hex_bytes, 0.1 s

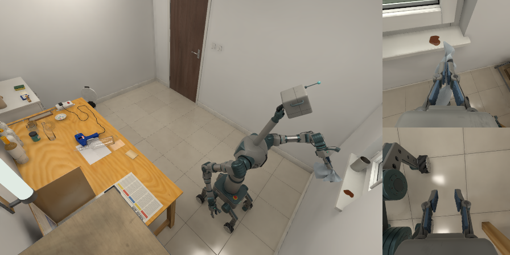R 395 1841 726, 29 91 -31, -72 -1 -70, 38. L 1068 985 745, 43 61 -66, -84 0 -54, 3. Base. Camera 2193, 6 68 73, 100 -9 0

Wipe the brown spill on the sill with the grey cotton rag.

8008008007FA8007FD9B37FF7FC7FF800800800F0D8AC88583C
